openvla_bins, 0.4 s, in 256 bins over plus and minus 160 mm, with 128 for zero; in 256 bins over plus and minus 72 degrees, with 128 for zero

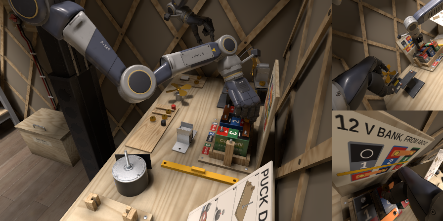R 268 23 715, 19 78 60, 33 52 -79, 10, tips 16 30 124, 15 64 126, 7 45 63, -10 42 56, -22 42 51. L 183 -311 979, 41 90 17, -57 10 82, 31, tips 15 -15 125, 15 -78 125, 6 -43 74, -10 -41 66, -22 -39 59. Base. Camera 574, -5 -82 -57

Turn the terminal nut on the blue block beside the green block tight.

128 128 129 131 191 154 0 128 128 128 128 128 128 128 128 128 128 128 128 128 128 128 128 128 128 128 128 128 81 128 128 128 128 128 128 128 128 128 128 128 128 128 128 128 128 128 128
